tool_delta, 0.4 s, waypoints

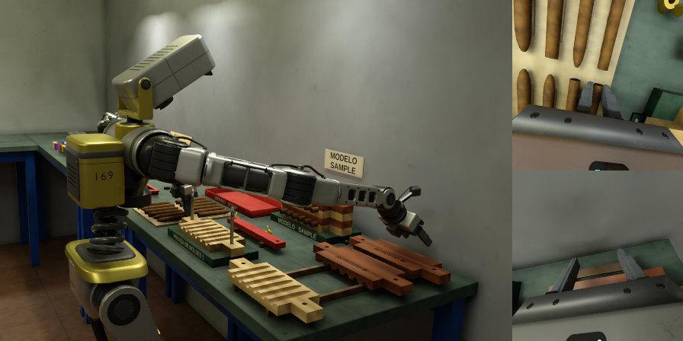R 477 463 1409, 64 65 40, 53 0 -85, 70. L -222 516 1754, 16 98 10, 53 0 -85, 17. Base. Camera 1400, 1 19 98, 100 -3 0

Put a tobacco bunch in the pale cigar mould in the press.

R500500500 L512512469498500511498
